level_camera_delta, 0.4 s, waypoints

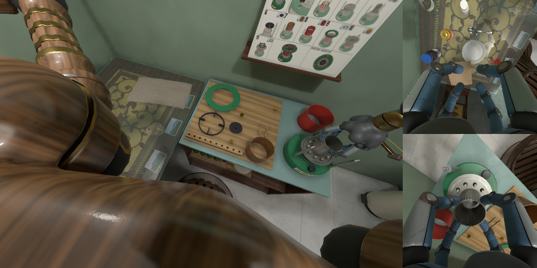R 613 580 224, 1 100 0, -89 0 47, 74, tips 0 -45 179, 46 0 179, 0 48 178, -47 0 178. L -695 344 171, 0 100 0, 76 0 65, 50, tips 0 35 179, 35 0 178, 0 -35 178, -34 0 178. Base. Camera 1555, 0 91 42, 100 0 0

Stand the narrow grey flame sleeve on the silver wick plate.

R500514499500500500486t500511497i484500495m501484495r515500495 L500500500500501500501i500500500m500500500r500500500 B500500501
